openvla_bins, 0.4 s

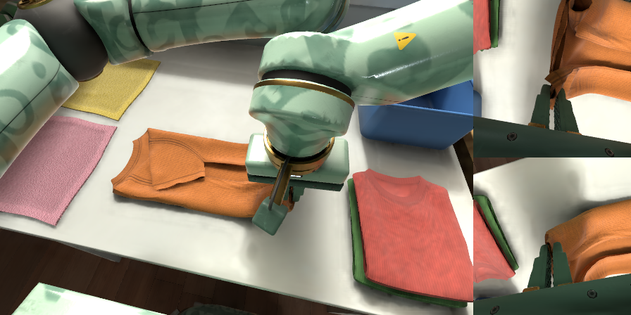R 85 54 359, 15 52 84, -97 -9 23, 5. L 105 -55 427, 12 58 80, -97 -10 22, 8. Base. Head 12 57. Camera 447, 0 -54 -84

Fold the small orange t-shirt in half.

111 115 114 125 138 121 15 111 115 115 125 139 121 16 128 128 128 128 128
